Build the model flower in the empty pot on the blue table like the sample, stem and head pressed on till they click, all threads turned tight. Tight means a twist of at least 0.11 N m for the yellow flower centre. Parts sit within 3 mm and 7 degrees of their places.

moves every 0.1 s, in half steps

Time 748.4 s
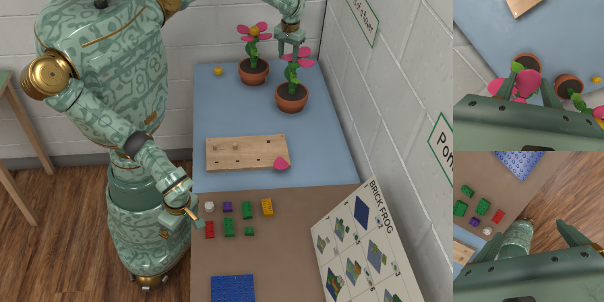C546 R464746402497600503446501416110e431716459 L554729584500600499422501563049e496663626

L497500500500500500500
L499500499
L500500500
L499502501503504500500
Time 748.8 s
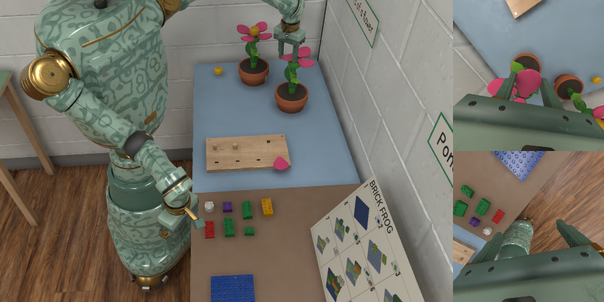C546 R464746402497600503446501416110e431716459 L554729584500600499423501563049e496663626

L496506502506508500500
L497512500
L499514499
L499510499
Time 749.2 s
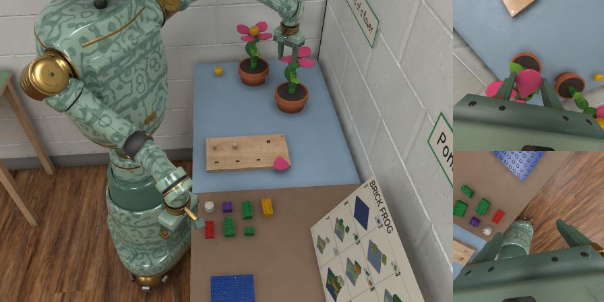C546 R464746402497600503446501416110e431716459 L554731584500600501425499566049e496664626

hold
hold
hold
L499502501
L499504501
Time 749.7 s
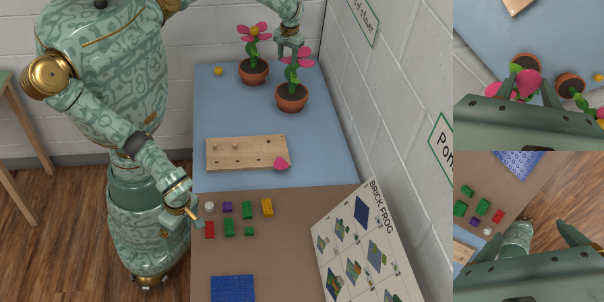C546 R464746402497600503446501416110e431716459 L554732584500600501425499566049e496665626

L499506501
L500508500
L500510500
L500510500
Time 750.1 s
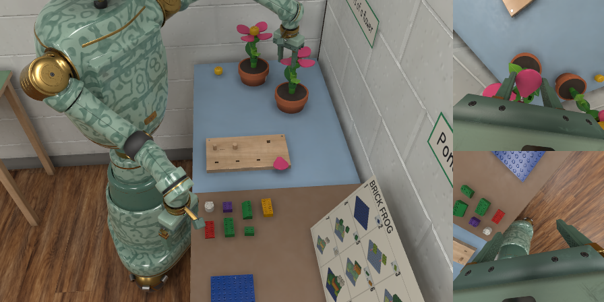C546 R464746402497600503446501416110e431716459 L554734585500600501425499566049e496665626

L500512500
L500512500
L500508500
hold
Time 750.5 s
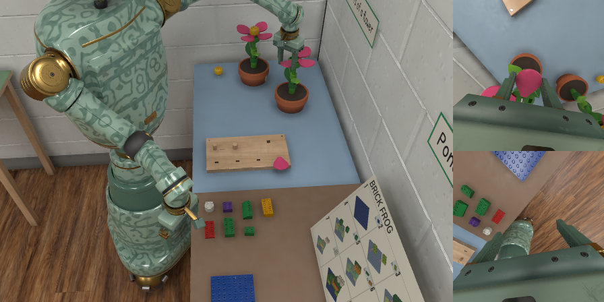C546 R464746402497600503446501416110e431716459 L554736584500600501425499566049e497666625

hold
L499500501500500500522
hold
hold
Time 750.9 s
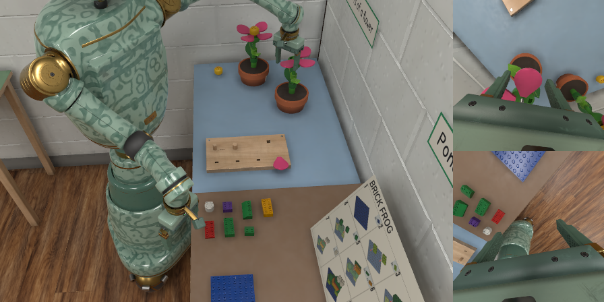C546 R464746402497600503446501416110e431716459 L554736585500600501425499566071e497666625

hold
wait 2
L500478500
L497458500
L497448500
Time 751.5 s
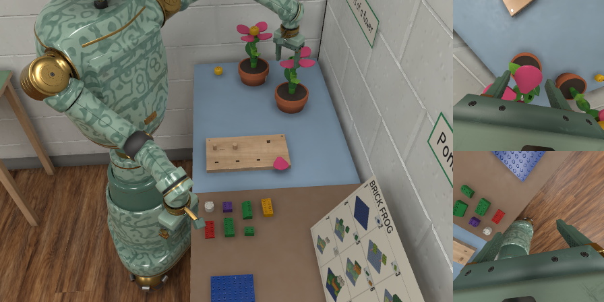C546 R464746402497600503446501416110e431716459 L554732585500600501425499566071e496665626

L497452494
L497466475500494500500
L495484448500486500500
L491508422500480500500
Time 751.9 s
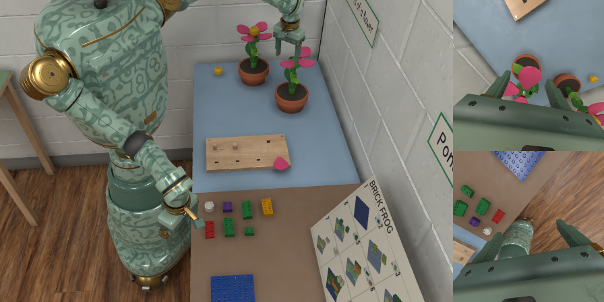C546 R464746402497600503446501416110e431716459 L553725579500600501422499562071e498665625

L488528408499476501500
L487542404499474501500
L488548405500474500500
L487550407500476500500
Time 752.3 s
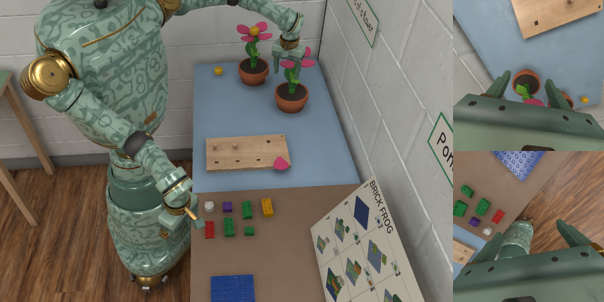C546 R464746402497600503446501416110e431716459 L551733560500600501412499547071e505675615

L488552408499478499500
L488556408499478499500
L490556410499478499500
L490558413499478499500
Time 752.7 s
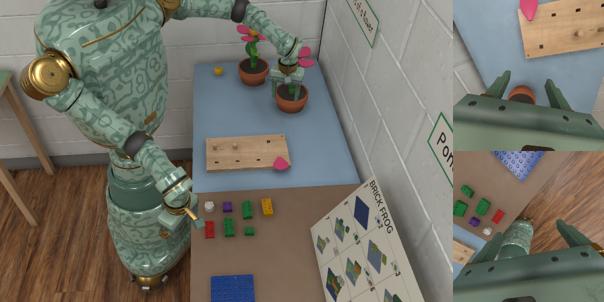C546 R464746402497600503446501416110e431716459 L549743543500600501406499534071e510685601

L488560414499478499500
L488560414499478499500
L490560415500480500500
L490562415499480499500
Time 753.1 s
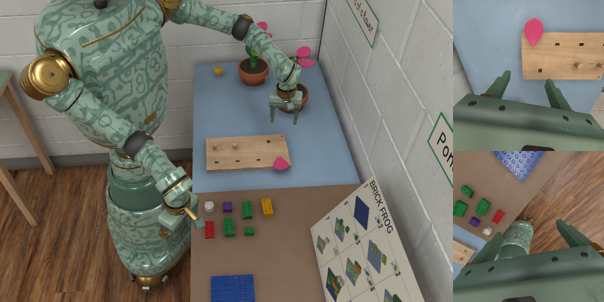C546 R464746402497600503446501416110e431716459 L546758522500600501401500516071e512695585

L490566418499478499500
L490568421499478499500
L491570425499480499500
L495568445499486499500
